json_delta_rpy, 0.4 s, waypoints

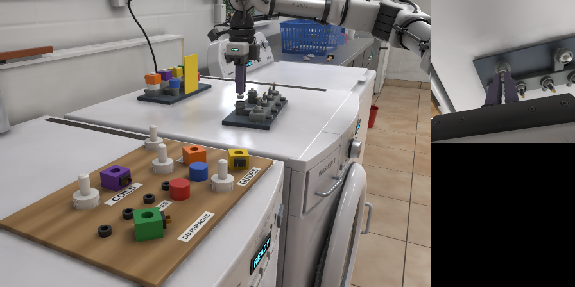R 744 -206 87, -1 0 -100, 13 -99 0, 7. Base. Camera 342 712 317, 43 -83 -36, -89 -46 0

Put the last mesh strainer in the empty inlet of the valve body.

{"arm": {"position": {"x": -1.2, "y": 0.6, "z": -5.7}, "rotation": {"roll": 0.1, "pitch": 0.1, "yaw": 0.2}, "grip": 0.00}, "base": {"forward": -0.1, "left": 0.0, "turn_left": 0.0}}
